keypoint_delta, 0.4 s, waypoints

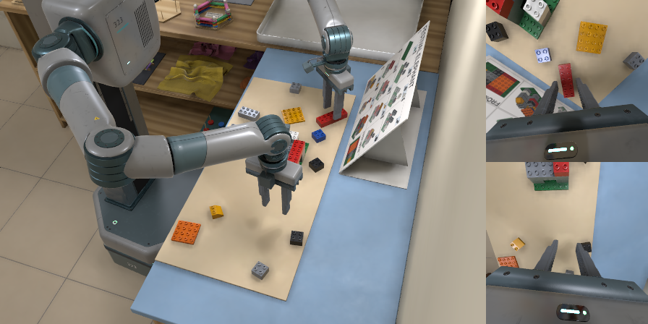R -3 1048 754, 0 100 0, 87 0 -50, 46. L 187 1092 1135, 0 100 0, -43 0 90, 46. Camera 1142, -6 76 65, 100 8 0

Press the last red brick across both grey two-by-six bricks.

R457534368503499507495499494 L500500500500500500499500500
